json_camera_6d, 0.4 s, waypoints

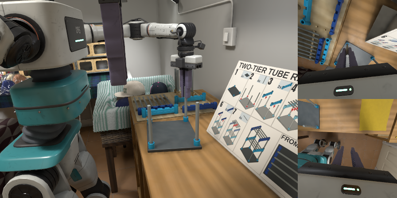R -50 -40 343, 6 95 32, 6 31 -95, 30. L 158 -19 876, 6 95 31, 64 21 -74, 11. Base. Camera 406, -6 -95 -32
{"right": {"position": [-0.050, -0.040, 0.343], "rotation": [0.996, -0.079, 0.040, 0.063, 0.313, -0.948], "gripper": 0.030}, "left": {"position": [0.158, -0.019, 0.876], "rotation": [0.767, -0.244, 0.593, 0.639, 0.206, -0.741], "gripper": 0.011}, "base": [0.000, 0.000, 0.000]}

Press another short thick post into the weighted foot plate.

{"right": {"position": [-0.049, -0.041, 0.343], "rotation": [0.996, -0.079, 0.041, 0.063, 0.313, -0.948], "gripper": 0.030}, "left": {"position": [0.158, -0.018, 0.876], "rotation": [0.767, -0.244, 0.593, 0.639, 0.206, -0.741], "gripper": 0.026}, "base": [0.000, 0.000, 0.000]}
